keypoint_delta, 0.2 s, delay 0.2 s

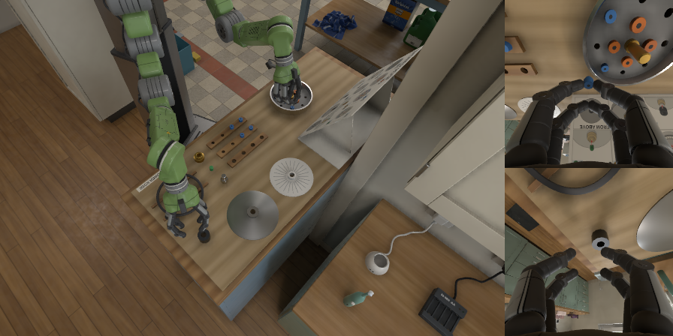R -161 855 289, 13 91 -40, 95 0 31, 36, tips 18 -26 146, 18 26 147, -18 26 147, -18 -26 147. L 154 854 772, 23 94 -25, 73 1 68, 11, tips 19 13 147, 18 -14 146, -18 -6 146, -18 6 146. Base. Camera 1835, 2 87 49, 100 -2 0

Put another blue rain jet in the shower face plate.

R500500500504500502496500499t500500500i500500500m500500500r500500500 L566493531496499497515500511t500496498i500506498m500505498r500495498 B500500500
